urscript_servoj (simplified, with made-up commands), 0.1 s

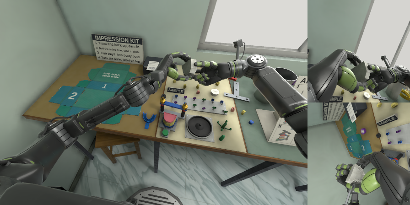R joints 64 32 -56 65 137 -75 72, 539 -53 250, -40 85 34, 32 47 -82, 46, tips 15 16 124, 24 78 126, 6 76 125, -10 43 56, -22 42 51. L joints 41 28 -51 117 -2 -39 105, 529 -37 256, 39 -86 -32, -86 -22 -45, 58, tips 15 -11 124, 24 -84 126, 6 -83 125, -10 -40 66, -22 -39 60. Torso joints 446. Base. Camera 100 13 560, 63 11 -77, 17 -98 0
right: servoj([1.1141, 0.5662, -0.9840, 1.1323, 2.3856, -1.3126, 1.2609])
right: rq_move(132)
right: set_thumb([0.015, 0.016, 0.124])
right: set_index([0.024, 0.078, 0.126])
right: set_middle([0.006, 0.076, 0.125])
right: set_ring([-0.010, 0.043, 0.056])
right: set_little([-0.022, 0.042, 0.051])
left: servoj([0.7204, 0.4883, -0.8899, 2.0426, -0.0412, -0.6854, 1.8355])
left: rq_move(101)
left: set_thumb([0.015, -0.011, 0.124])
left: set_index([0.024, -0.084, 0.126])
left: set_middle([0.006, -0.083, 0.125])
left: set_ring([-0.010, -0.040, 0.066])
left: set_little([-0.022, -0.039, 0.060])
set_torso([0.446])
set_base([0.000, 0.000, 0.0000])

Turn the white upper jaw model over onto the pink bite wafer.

right: rq_move(171)
right: set_thumb([0.016, 0.027, 0.123])
right: set_index([0.024, 0.072, 0.125])
right: set_middle([0.006, 0.070, 0.124])
left: servoj([0.7206, 0.4878, -0.8898, 2.0420, -0.0422, -0.6855, 1.8351])
left: rq_move(105)
left: set_thumb([0.015, -0.013, 0.124])
left: set_index([0.024, -0.081, 0.126])
left: set_middle([0.006, -0.081, 0.125])
left: set_ring([-0.010, -0.041, 0.066])
left: set_little([-0.021, -0.039, 0.060])
set_base([0.000, 0.000, 0.0001])
